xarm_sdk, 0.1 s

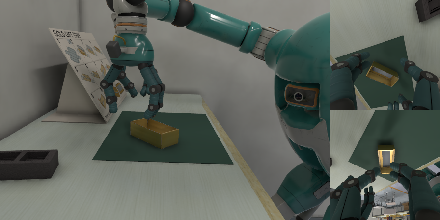R 568 -45 118, -18 29 -94, -85 -53 0, 21, tips 0 -19 145, 12 19 147, -12 18 147. L 598 80 102, 1 4 -100, 84 -55 -2, 68, tips 0 43 146, 12 -42 147, -12 -42 146. Base. Camera 640 589 234, -21 -94 -25, -98 21 3
right.set_servo_cartesian([568.1, -44.6, 117.9, 179.8, 19.8, -58.3])
right.set_gripper_position(141)
right.move_thumb(0.0, -19.4, 145.5)
right.move_index(11.5, 18.9, 146.8)
right.move_middle(-11.5, 18.3, 146.6)
left.set_servo_cartesian([598.4, 80.0, 102.4, -179.1, -2.2, 56.8])
left.set_gripper_position(457)
left.move_thumb(0.0, 43.0, 145.6)
left.move_index(11.5, -41.7, 146.8)
left.move_middle(-11.5, -42.2, 146.4)
base.move(0.0, 0.0, 0.0)

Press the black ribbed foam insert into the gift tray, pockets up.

right.set_servo_cartesian([567.9, -44.8, 118.1, 179.8, 19.8, -58.3])
right.set_gripper_position(140)
right.move_thumb(0.0, -19.1, 145.2)
right.move_index(11.5, 18.6, 146.1)
right.move_middle(-11.5, 18.0, 146.5)
left.set_servo_cartesian([627.4, 91.1, 105.4, -183.6, -2.2, 79.0])
left.set_gripper_position(468)
left.move_thumb(0.0, 43.5, 145.3)
left.move_index(11.5, -42.9, 146.7)
left.move_middle(-11.5, -43.0, 146.3)
